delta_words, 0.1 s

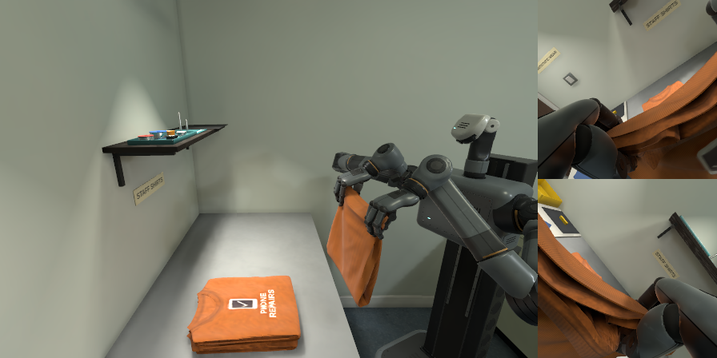R 265 352 847, -21 96 18, -98 -19 -11, 1, tips 18 35 124, 24 55 126, 6 50 126, -13 47 121. L 302 355 638, -17 98 -3, 97 17 17, 3, tips 16 -40 122, 25 -60 125, 6 -60 124, -13 -54 121. Base. Camera 722, -1 29 96, 100 2 0

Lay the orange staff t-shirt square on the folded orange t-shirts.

R right 0 close 1t500516495i499488496m500493496r500501500 L right 0 close 3t504479490i498516494m500507497r500500500 B511501565
